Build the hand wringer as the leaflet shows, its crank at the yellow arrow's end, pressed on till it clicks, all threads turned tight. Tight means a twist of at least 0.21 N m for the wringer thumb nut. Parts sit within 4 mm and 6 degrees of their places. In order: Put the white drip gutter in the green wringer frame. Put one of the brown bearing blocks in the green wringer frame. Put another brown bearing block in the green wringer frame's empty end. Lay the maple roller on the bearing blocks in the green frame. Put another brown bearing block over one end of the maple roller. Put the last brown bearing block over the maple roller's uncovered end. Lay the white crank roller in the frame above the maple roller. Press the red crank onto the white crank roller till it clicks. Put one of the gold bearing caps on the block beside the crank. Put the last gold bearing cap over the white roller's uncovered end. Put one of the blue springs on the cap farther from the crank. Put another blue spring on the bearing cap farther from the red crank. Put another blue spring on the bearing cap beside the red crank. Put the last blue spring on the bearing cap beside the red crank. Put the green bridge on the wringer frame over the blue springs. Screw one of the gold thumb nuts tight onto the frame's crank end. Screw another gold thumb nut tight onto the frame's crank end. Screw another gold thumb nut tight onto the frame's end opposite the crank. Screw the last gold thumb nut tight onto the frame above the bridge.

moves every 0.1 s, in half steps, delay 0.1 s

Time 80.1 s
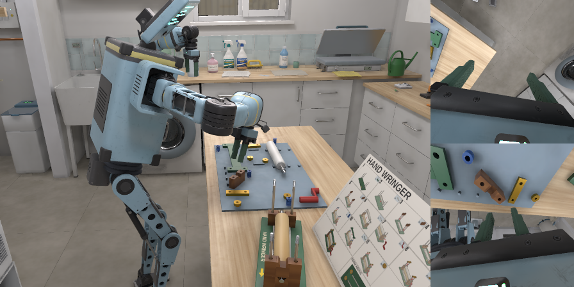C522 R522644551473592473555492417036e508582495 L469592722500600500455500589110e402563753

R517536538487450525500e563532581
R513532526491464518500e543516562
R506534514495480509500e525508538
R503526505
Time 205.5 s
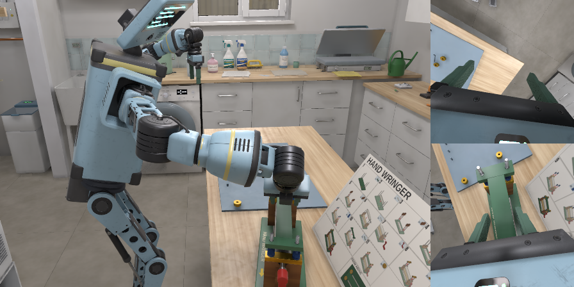C522 R550631458509581558599500483053e469575437 L476592675500600500467500594110e415563715

R499474527498494501500
R496492551496488501500
R494500575492484500500
R493502593489480501497
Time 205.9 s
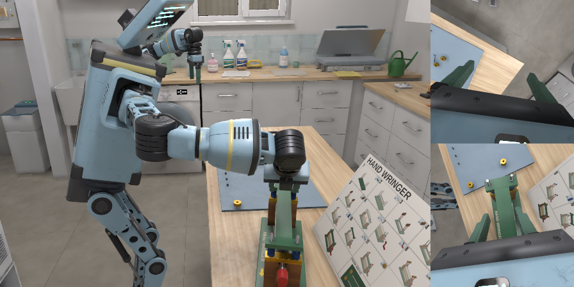C522 R549625464507582557599500488053e468574437 L476592675500600500467500594110e415563715

R491504609487476501500
R491506618485474500500
R492508620486474498500
R492514620486474496500
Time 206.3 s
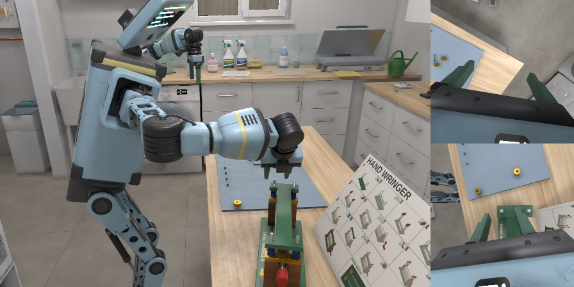C522 R547625486498587549600500505050e474576439 L476592675500600500467500594110e415563715

R492518620486474496500
R492522620487474494500e564518540
R495524619489474495500e568516548
R493526616489476493497e570518556
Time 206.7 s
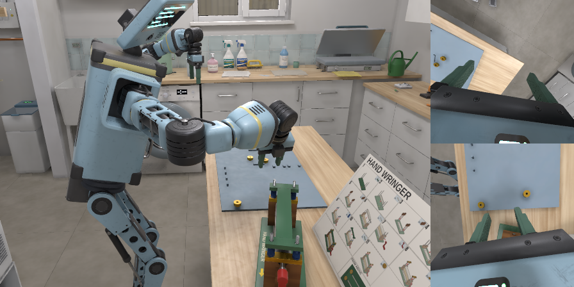C522 R546629512492592538597498524050e486580447 L476592675500600500467500594110e415563715

R493528616488474492500
R493528616488474492500
R495528619488474492500
R495528617488476491500
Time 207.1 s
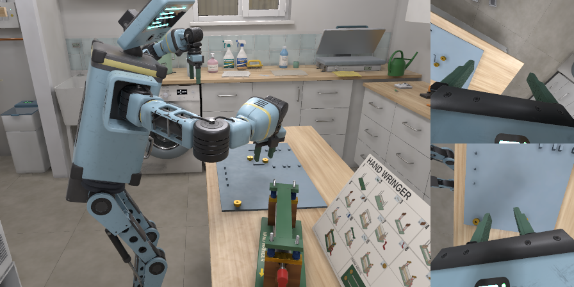C522 R544635537490596528590496543047e502585461 L476592675500600500467500594110e415563715

R495528617488476492500
R495528617488474492497e555510610
R495528619488474491500e547506616
R495526617488476491500e536506620
